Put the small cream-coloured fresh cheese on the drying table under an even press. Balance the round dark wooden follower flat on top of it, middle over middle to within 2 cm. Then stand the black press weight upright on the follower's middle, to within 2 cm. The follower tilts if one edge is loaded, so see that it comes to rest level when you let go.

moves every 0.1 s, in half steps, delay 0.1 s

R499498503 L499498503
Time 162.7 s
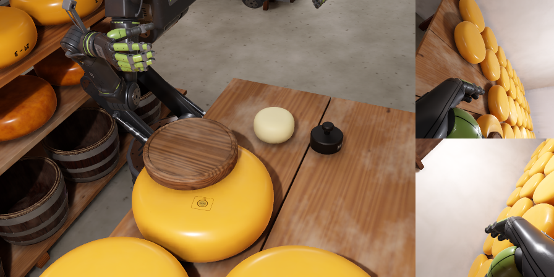C540 R450606465599486507506498400096t515488623i521606624m504606625r487607622l472604602e412682521 L559624569448490415424459551096t515512623i521394624m504394625r487393622l472396602e527668668

Re479500507
Re447498515
Re429494520
Re423490521
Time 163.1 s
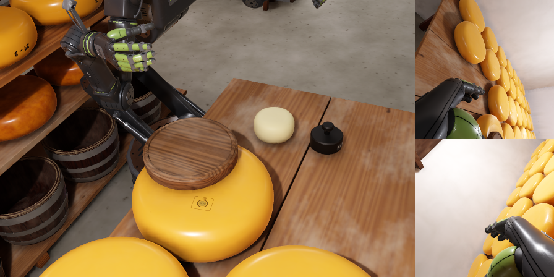C540 R450606465599487507506498400096t515488623i521606624m504606625r487607622l472604602e402681524 L559624569448490415424459551096t515512623i521394624m504394625r487393622l472396602e527668668

Re423484521
R501500502e425480522
Re427474521
R498498501e431470519
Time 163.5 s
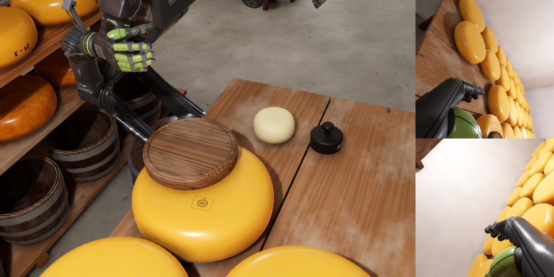C540 R450606465599487507507498400096t515488623i521606624m504606625r487607622l472604602e386677528 L559624569448490415424459551096t515512623i521394624m504394625r487393622l472396602e527668668

R498498501e433466518
Re434462517
R501498502500502500500e436458516
R499498503e441454516
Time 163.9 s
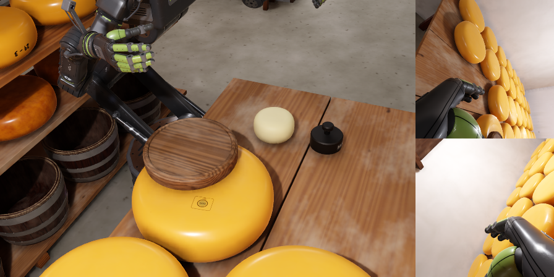C540 R450606465599486507506498400096t515488623i521606624m504606625r487607622l472604602e371668532 L559624569448490415424459551096t515512623i521394624m504394625r487393622l472396602e527668668

Re444450514
Re448446512
Re452444512
R501502502502500499500t500506501i500494501m500493500r500493500l500495503e460444510
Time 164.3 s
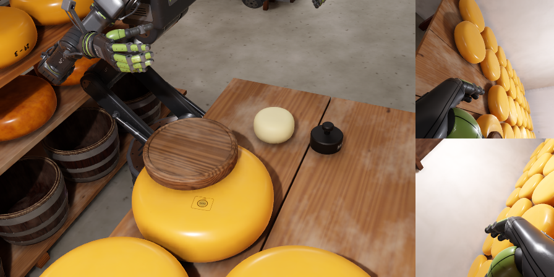C540 R450606465599486507506498400096t515488623i521606624m504606625r487607622l472604602e359656534 L559624569448490415424459551096t515512623i521394624m504394625r487393622l472396602e527668668

R496512502507502496500t500512501i500488501m500488500r500488500l500491505e467460520
R491524505512504493500i500486501m500488500r500488500e481484528
R488538507519506490500t500513500i500488500m500488500r500488500l501491504
R483550507525508487500i500494500m500493500r500494500l501492503
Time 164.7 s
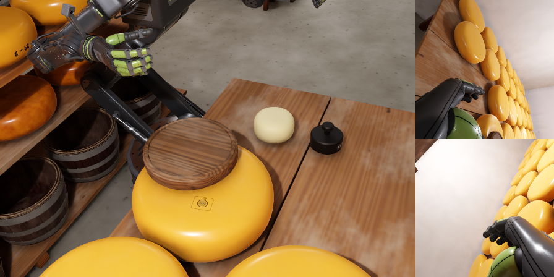C540 R448611466598481502504507400076t515501624i521591626m504593625r488593622l472595607e354652540 L559624569448490415424459551096t515512623i521394624m504394625r487393622l472396602e527668668

R481558508528510485500t500513501i500495500m500496500r500493500
R482562509533510485500t500505500i500496500m500495500r500495500
R483562511533510485500t500509500i500496500m500497500l500497500
R483560511530510484500t501522497i500488500m500493500 L503500501
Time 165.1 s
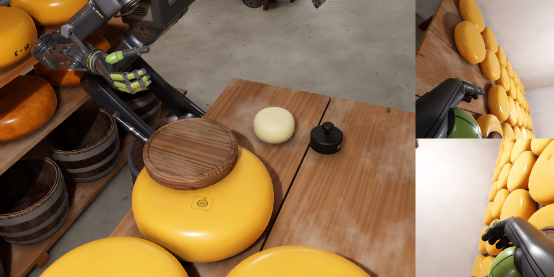C540 R443625467595470489498530405060t515511625i521585626m504587625r488586622l473588609e354656552 L559624569448490415424459551096t515512623i521394624m504394625r487393622l472396602e527668668

R484558513530508484500t500504500i500497500m500498500
R484558517533508485500t500493500i500502500
R486558521533510485500
R486556525533510485500
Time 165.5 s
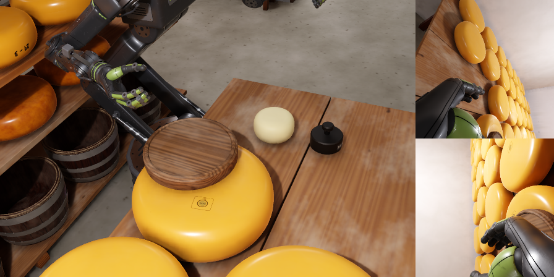C540 R439638469589463474497553415056t515513624i521584626m504584625r488585622l473587609e360664565 L559624569448490415424459551096t515512623i521394624m504394625r487393622l472396602e527668668

R488554529531508486500
R488556533531510486500
R490554537532510483500
R491552539532510483500e520496567
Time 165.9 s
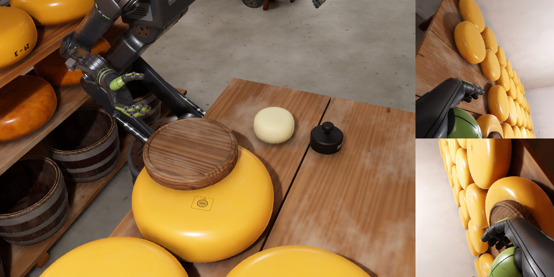C540 R436650476582461458499572430060t515510624i521585626m504584625r488585622l473587609e367668581 L559624569448490415424459551096t515512623i521394624m504394625r487393622l472396602e527668668

R490552541533508485500e503476560
R489550542531508486500e493464554
R489550542530510484500e487458548
R490552541532510483500e488458541
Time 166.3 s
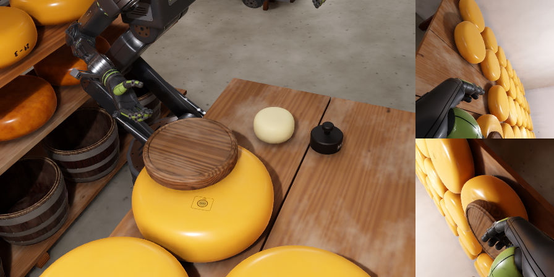C540 R433662485573463443504586450060t515510624i521585626m504584625r488585622l473587609e366661593 L559624569448490415424459551096t515512623i521394624m504394625r487393622l472396602e527668668

R495556537533508485500e489464531
R499560528531508486500e494476519
R507568510529508487500e505506502
R515568494526508489500e513528486 L502500499
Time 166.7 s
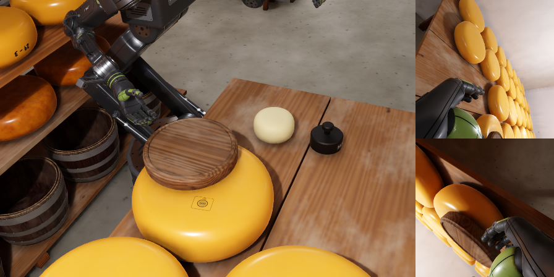C540 R432676490565470430512595470060t515510624i521585626m504584625r488585622l473587609e366657598 L559624569448490415424459551096t515512623i521394624m504394625r487393622l472396602e527668668

R516558487519506490500e512530480
R511540487512504493500e506522481
R505520493e503510489
R502504499503500501500
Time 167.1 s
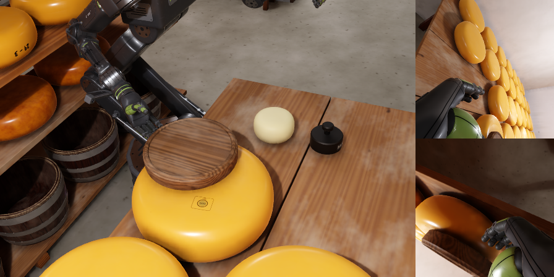C540 R434685487561473425517596479060t515510624i521585626m504584625r488585622l473587609e367662594 L559624569448490415424459551096t515512623i521394624m504394625r487393622l472396602e527668668

hold
hold
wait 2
R501498497
hold
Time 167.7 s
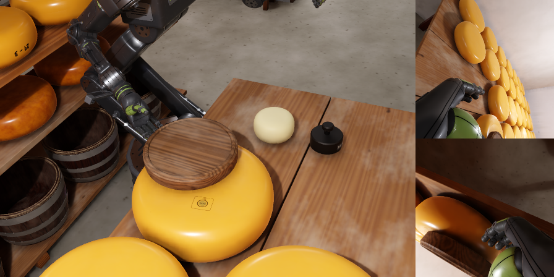C540 R434685487561474425516597480060t515510624i521585626m504584625r488585622l473587609e368662594 L559624569448490415424459551096t515512623i521394624m504394625r487393622l472396602e527668668

hold
R503498496
R511496483e506518486
R522492470e512532471
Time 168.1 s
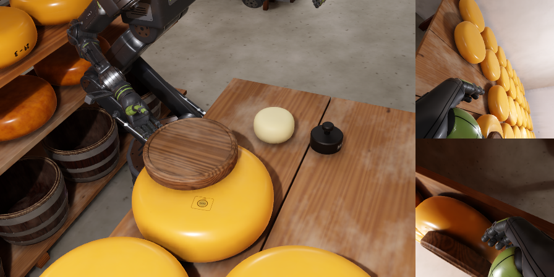C540 R435685487561474425516597480060t515510624i521585626m504584625r488585622l473587609e368663593 L559624569448490415424459551096t515512623i521394624m504394625r487393622l472396602e527668668

R528492464e514536463
R528496464e515534460
R527498465e521534464
R528498467e529536469
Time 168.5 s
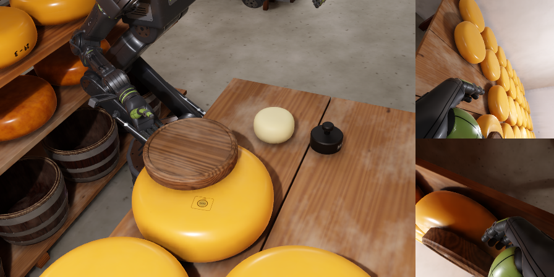C540 R441684479561474425517597480060t515510624i521585626m504584625r488585622l473587609e372671585 L559624569448490415424459551096t515512623i521394624m504394625r487393622l472396602e527668668

R525498471e532536476
R520500478e528530480
R511498487e515516490
R504498495
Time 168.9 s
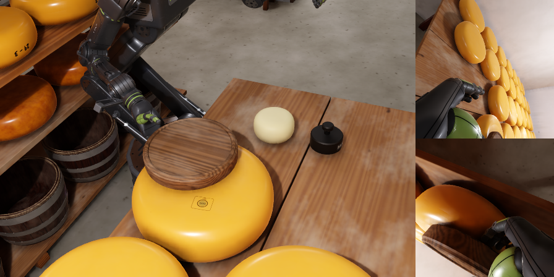C540 R445684473561474425516597480060t515510624i521585626m504584625r488585622l473587609e377677580 L559624569448490415424459551096t515512623i521394624m504394625r487393622l472396602e527668668

hold
hold
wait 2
R503500496t500505500i500496500m500495500r500495500l500494500
R505500493
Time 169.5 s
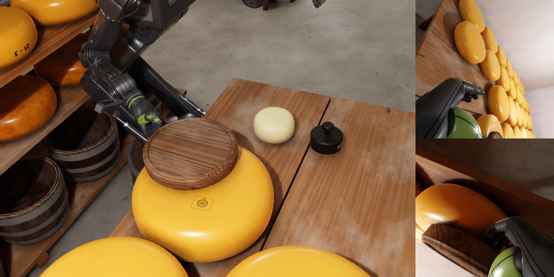C540 R446684473561474425516597480060t515510624i521585626m504584625r488585622l473587609e378677580 L559624569448490415424459551096t515512623i521394624m504394625r487393622l472396602e527668668

Rt500505500i500496500m500495500r500495500l500495500
Rt500504500i500495500m500495500r500495500l500495500
Rt500504500i500495500m500495500r500495500l500495500
Rt500504500i500495500m500495500r500495500l500495500
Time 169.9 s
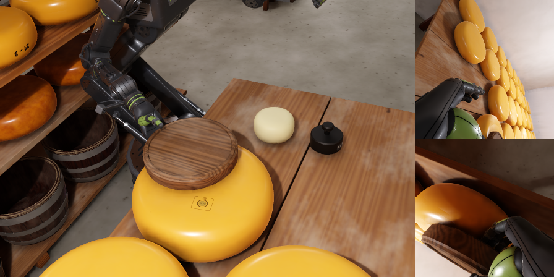C540 R446684472561474425516597480048t515515624i521579626m504578625r488579622l473579609e378678579 L559624569448490415424459551096t515512623i521394624m504394625r487393622l472396602e527668668

Rt500504500i500494500m500495500r500495500l500495500
Rt500504500i500494500m500495500r500495500l500495500
Rt500504500i500494500m500499500r500495500l500495500
Rt500504500i500500499m500501500r500495500l500495500
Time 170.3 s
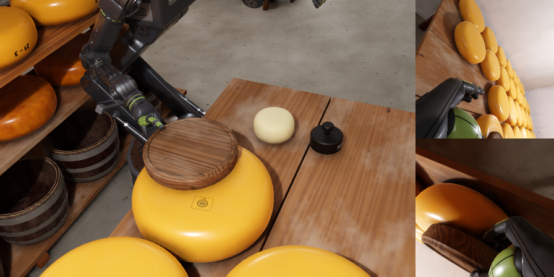C540 R446684472561474425516597480038t515520624i521573626m504573626r488573622l473572609e378678579 L559624569448490415424459551096t515512623i521394624m504394625r487393622l472396602e527668668

Rt500504500r500499500l500495500
Rt500504500i500501500l500495500
Rt500504500l500495500
R502496499499500498500t500501500m500499500l500503500
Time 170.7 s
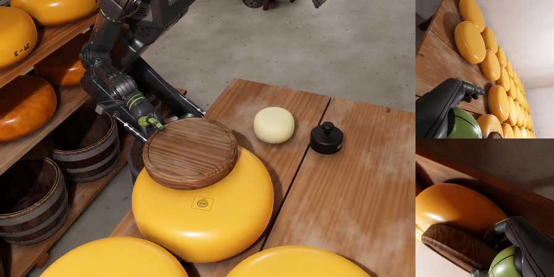C540 R446684472561474425516597480036t515524625i521574626m504575626r488572622l472568609e378678579 L559624569448490415424459551096t515512623i521394624m504394625r487393622l472396602e527668668

R502484499496500497500t501515496i500492498m500495498r500497499
R502468499493500495500t503530489i500484496m500490497r500495499
R505448502489498492500t504539483i499477494m500487496r500493498l500499500
R513436507486496491500t504537483m500487496e504502503
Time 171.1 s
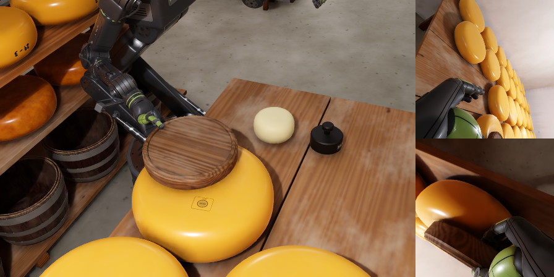C540 R446679472561470427519595477033t516527624i521574625m504575625r487573622l472571609e378678579 L559624569448490415424459551096t515512623i521394624m504394625r487393622l472396602e527668668

R537450523487486493500t504538483i499476494m500486497l500498500e503500501
R566470542491474491500m501485496r501494499l500498500e488494491
R580488552494468492500t503537483i500475493e475490479
R581492554492466493500
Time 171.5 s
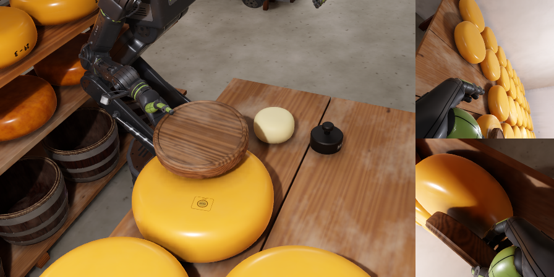C540 R458674480571467438524594477033t518528624i521576625m504575625r487571621l472568609e377677578 L559624569448490415424459551096t515512623i521394624m504394625r487393622l472396602e527668668

R582498556494464492500t501537483i500474493l500501500
R580506557494466494500
R579516555494468494500
R580520552494468494500
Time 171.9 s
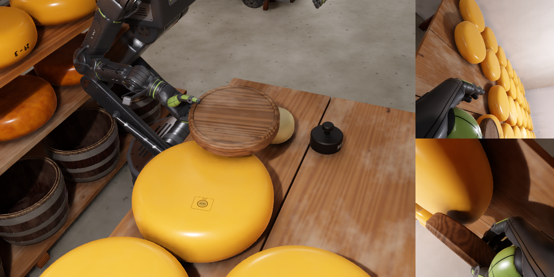C540 R477676493584466458530594483033t517527624i521576625m504575625r488571621l473569609e375677569 L559624569448490415424459551096t515512623i521394624m504394625r487393622l472396602e527668668

R578528551496468493500
R575532551496468493500e499502426
R568532545497472495500e503502426
R560528540497476495500
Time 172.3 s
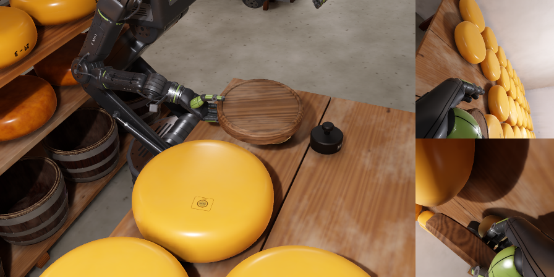C540 R493685504592466479533594490033t517527624i521576625m504575625r488572621l473569609e376679557 L559624569448490415424459551096t515512623i521394624m504394625r487393622l472396602e527668668

R547522532496480493500
R532512521498486492500
R517500511t500537483l500499500
hold
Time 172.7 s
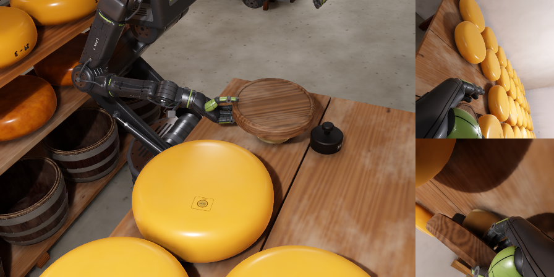C540 R500690509594466489533594494033t517527624i521576625m504575625r488572621l473569609e379680549 L559624568448490415424459551096t515512623i521394624m504394625r487393622l472396602e527668668

R502490504498500492500
hold
hold
hold
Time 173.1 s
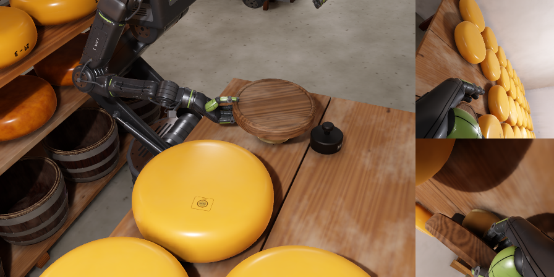C540 R500690509594467489533594493033t517527624i521576625m504575625r488572621l473568609e379680549 L559624569448490415424459551096t515512623i521394624m504394625r487393622l472396602e527668668

R502488504
R503484505
R504484507
hold
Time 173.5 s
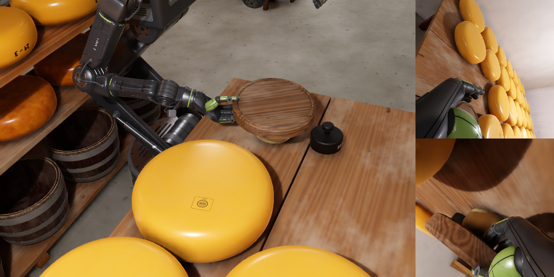C540 R500689510594467489533594493033t517528624i521576625m504575625r488572621l473568609e379680550 L559624569448490415424459551096t515512623i521394624m504394625r487393622l472396602e527668668

R503490505499500489500
R502490504
hold
R503496505496500488500t499537483l500501500
